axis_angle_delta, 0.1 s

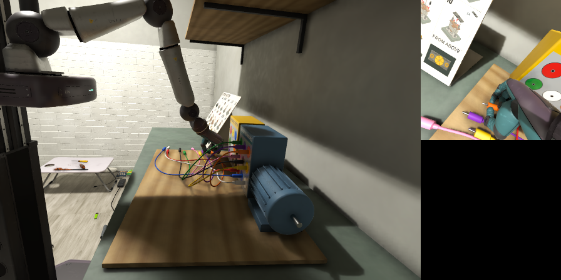R 573 282 834, -4 21 -98, 97 22 0, 0, tips 17 35 106, 19 56 108, 7 43 65, -10 41 58, -21 40 53. Base. Camera 557 -652 1154, 0 97 -26, 100 1 6

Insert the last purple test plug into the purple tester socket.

position: -0.4 0.9 -0.5; rotation: -0.68 -0.30 -0.67 0.1; thumb: 0.1 0.7 -0.3; index: 0.1 -0.7 -0.4; middle: 0.0 0.1 -0.2; ring: 0.0 0.1 -0.1; little: 0.0 0.1 -0.2
